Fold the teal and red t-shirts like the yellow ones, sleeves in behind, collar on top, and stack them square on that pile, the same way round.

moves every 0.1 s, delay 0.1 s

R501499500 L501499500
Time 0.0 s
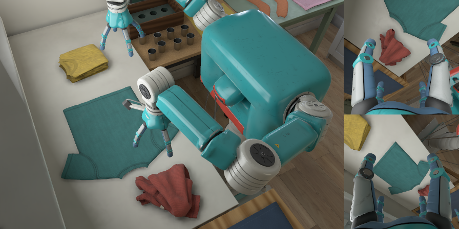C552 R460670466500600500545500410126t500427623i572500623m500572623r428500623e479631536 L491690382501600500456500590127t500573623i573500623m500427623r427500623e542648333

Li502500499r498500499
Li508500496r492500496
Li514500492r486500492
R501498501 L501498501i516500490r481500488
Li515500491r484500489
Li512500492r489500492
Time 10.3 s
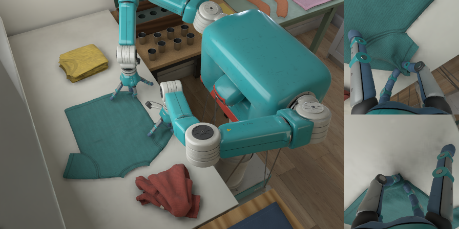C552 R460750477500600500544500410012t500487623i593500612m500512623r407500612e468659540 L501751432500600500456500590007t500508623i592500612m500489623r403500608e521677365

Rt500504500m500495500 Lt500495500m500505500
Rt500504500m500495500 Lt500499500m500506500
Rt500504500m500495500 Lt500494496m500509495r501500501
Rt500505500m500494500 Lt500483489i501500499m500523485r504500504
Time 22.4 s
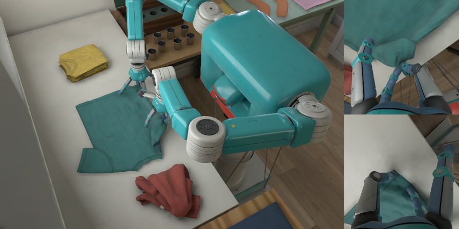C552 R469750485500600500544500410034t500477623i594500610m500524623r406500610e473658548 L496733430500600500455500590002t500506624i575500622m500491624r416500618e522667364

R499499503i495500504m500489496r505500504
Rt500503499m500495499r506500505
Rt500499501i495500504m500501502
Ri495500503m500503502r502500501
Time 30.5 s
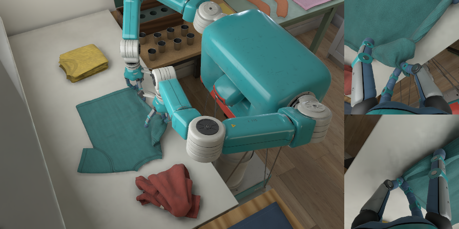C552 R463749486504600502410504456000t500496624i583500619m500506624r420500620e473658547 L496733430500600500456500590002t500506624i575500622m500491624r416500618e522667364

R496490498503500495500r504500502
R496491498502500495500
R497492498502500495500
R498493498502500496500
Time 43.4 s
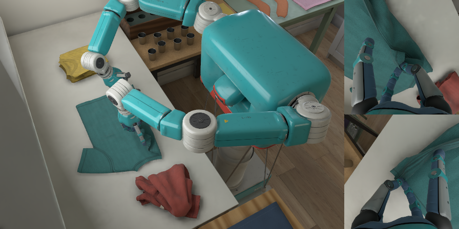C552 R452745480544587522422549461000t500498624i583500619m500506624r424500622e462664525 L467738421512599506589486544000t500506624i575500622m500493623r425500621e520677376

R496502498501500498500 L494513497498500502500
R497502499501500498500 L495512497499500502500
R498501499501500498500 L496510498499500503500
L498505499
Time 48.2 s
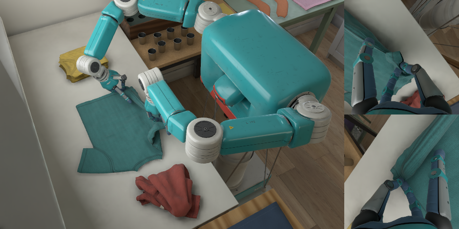C552 R450746479547585523424552462000t500497624i583500619m500506624r424500622e461667522 L489733430512599506589487544000t500506624i575500622m500493623r425500622e521673366

L484502491503500495500
L483503490503500495500
L483505490503500496500
L483506491502500497500
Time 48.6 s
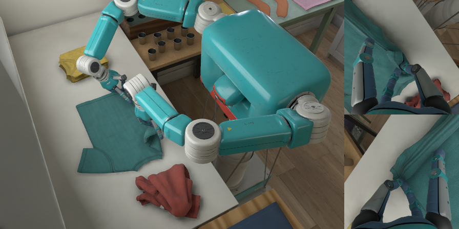C552 R450746479547585523424552462000t500497624i583500619m500506624r424500622e461667522 L482735426520598510588478543000t500506624i575500622m500493623r425500622e521676368

L484508492
L486511492
L487512493
L489512494
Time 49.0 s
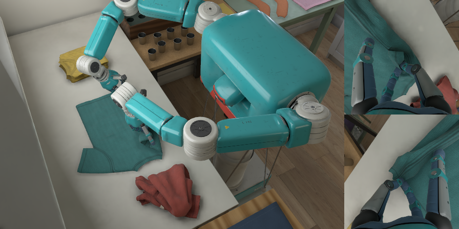C552 R450746479547585523424552462000t500497624i583500619m500506624r424500622e461667522 L475739422522597511587475543000t500506624i575500622m500493623r425500622e520680373

L491511496
L493509496
L497505498
hold
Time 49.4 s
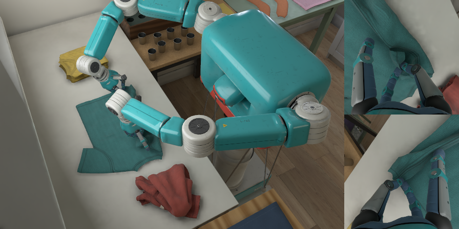C552 R450746479547585523424552462000t500497624i583500619m500506624r424500622e461667522 L471744420522597511587476543000t500506624i575500622m500493623r425500622e520682376

hold
L501498500
hold
R500499500
R498499500500500501500
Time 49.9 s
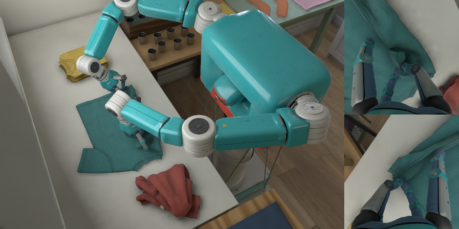C552 R450746479547585523424552462000t500497624i583500619m500506624r424500622e461667522 L471745420522597511587476543000t500506624i575500622m500493623r425500622e520682376

R496499499499500502500
R494500497498500503500
R493500496498500504500e500497497
R492500496498500504500
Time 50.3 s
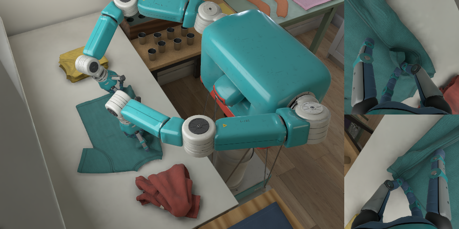C552 R447746478543588521421548461000t500497624i583500619m500506624r424500622e461666521 L471745420521597511587476543000t500506624i575500622m500493623r425500622e520682376

R492499497498500503500
R494500498498500503500
R495500498499500503500
hold
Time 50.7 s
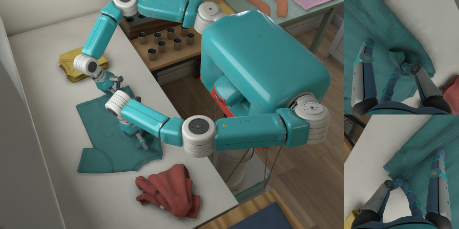C552 R444747477539590519419544460000t500497624i583500619m500506624r424500622e460666521 L471744420521597511587476543000t500506624i575500622m500493623r425500622e520682376

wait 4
R501498500
hold
hold
hold
R501498500499500501500t500522483i503500498m500468474r498500499 Lt500477482i502500499m500531475r498500499
R501498500498500503500t500505494i507500495m500485488r491500496 L500499500499500501500t500491491i510500495m500515488r490500495
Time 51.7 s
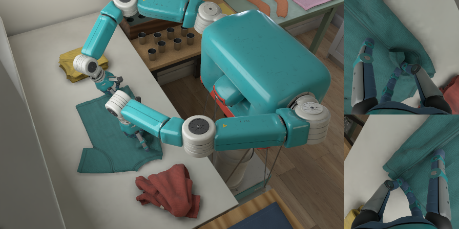C552 R444747477539590519419543460000t500497624i583500619m500506624r424500622e461666521 L471745420522597511587476543000t500506624i575500622m500493623r425500621e520682376

R500497500498500504500t500489498i512500491m500506497r484500491 L500499500498500503500t500510498i518500488m500494498r487500493
R500497500497500505500t500483500i510500492m500515500r485500491 L500499499498500503500t500515499m500486500r484500490
R499498499497500505500t500482500m500518501r487500490 L499499498498500503500t500515500i511500491m500483501r487500491
R499498499497500505500t500488500i504500496m500514502 L498500499498500504500t500510501i508500494m500487502
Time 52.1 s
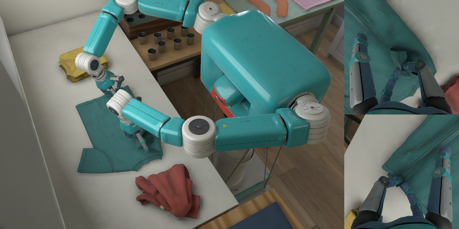C552 R443746476533593516417536459013t500486623i592500613m500512622r410500614e461664524 L470745420518598509588480543016t500516623i590500613m500487622r411500614e520682375

R498498499497500506500t500496500i504500496m500506501 L497500498498500505500t500503500i504500497m500495501r495500496
R498498499497500507500 L497500497497500506500i503500498
R497499498496500508500 L494500494496500507500t500499500
R496500498495500508500t500501500m500499500 L490500493496500508500
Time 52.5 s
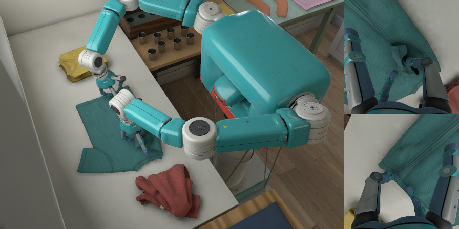C552 R442746476524596512414526457030t500478623i596500609m500522623r404500609e463662527 L468746418510599505589489544030t500522623i596500608m500479623r404500609e520680372

R494500497495500509500 L487500491496500509500
R493500497495500509500 L485501489495500509500
R493500496495500509500e502495504 L484501489495500509500
R493500496496500508500 L484499490496500509500
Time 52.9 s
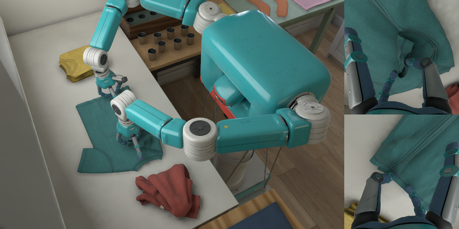C552 R438747474510599505411511456029t500479623i596500608m500521623r404500608e464661530 L462747414497600498590504544029t500521623i597500608m500479623r404500609e520679372

R492498496497500506500 L484498490496500507500
R491497496498500504500 L485497490497500506500
R491495496499500503500 L486495492497500505500
R492494496499500502500 L488493492497500504500
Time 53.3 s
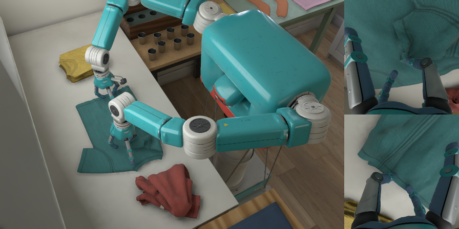C552 R434747472502600501410502456029t500479623i596500608m500521623r404500608e464660530 L454746410486599493589515544029t500521623i597500608m500479623r404500609e520678373

R494492496499500502500 L492492495498500503500
R496491497 L496490497499500503500
R497487498 L498487498
R497484499 L500485498
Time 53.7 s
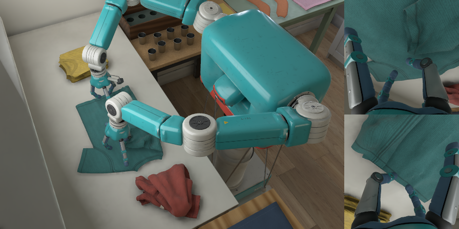C552 R431744471500600500410500456029t500479623i596500608m500521623r404500608e464659529 L450743407482598491588520543029t500521623i597500608m500479623r404500609e520676373

R498482500 L500483499
R499481499 L500482499
R500482500 L501483499
R500484500 L501486500
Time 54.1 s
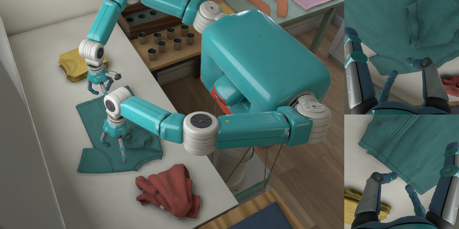C552 R430736470500600500410500456029t500479623i596500608m500521623r404500608e465657530 L450736407482598491588520543029t500521623i597500608m500479623r404500609e520672372

R501490500 L501491501
L501496500
hold
hold
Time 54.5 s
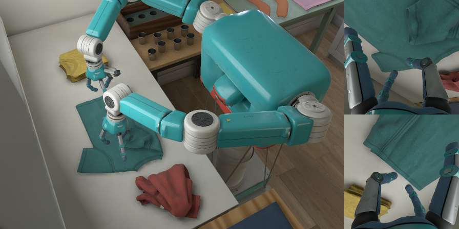C552 R430733470500600500410500456029t500479623i596500608m500521623r404500608e465656530 L450733406482598491588520543029t500521623i597500608m500479623r404500609e520671372

R504496495 L504496494501500499500
R509492488 L508493488501500498500
R512489483e499492489 L510491483501500498500
R513488481 L511489481501500498500
